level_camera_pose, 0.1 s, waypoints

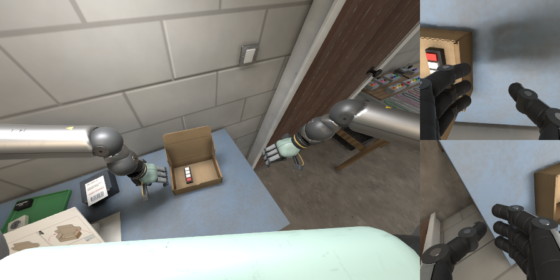R 265 548 311, -38 92 3, -92 -38 -7, 7, tips 0 -13 145, 23 12 146, 0 12 146, -23 12 146. L -232 586 231, 7 99 15, -96 11 -26, 46, tips 0 33 145, 23 -31 147, 0 -31 147, -23 -31 147. Base. Head -3 52. Camera 708, 0 79 61, 100 0 0
R566637328462592503408462493007t500500500i500500500m500500500r500500500 L442646308507599515404511474046t500500500i500500500m500500500r500500500 B500500500 E500500

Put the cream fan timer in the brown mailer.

R567637328463593504407463493008 L411645309510598519409517462070t500512500i500489500m500488500r500489500 E499499
